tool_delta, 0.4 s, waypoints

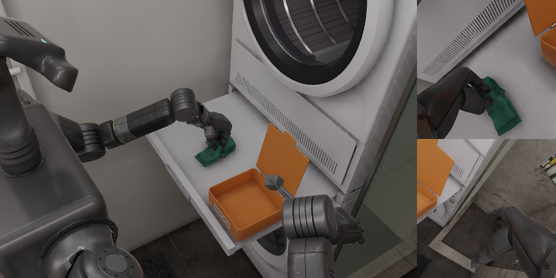R 240 733 445, 0 100 0, 82 0 57, 96, tips 15 -12 123, 21 106 124, 4 106 125, -13 107 122, -28 104 102. L 40 904 891, 0 100 0, -86 0 -51, 3, tips 15 -36 124, 22 -54 127, 5 -55 125, -13 -49 122, -28 -49 109. Base. Camera 932, 1 70 71, 100 -1 0

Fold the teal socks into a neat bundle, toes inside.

R500500500 L501520443492500500497t505466483i497525488m500510495r500501499l500500500 B500500500
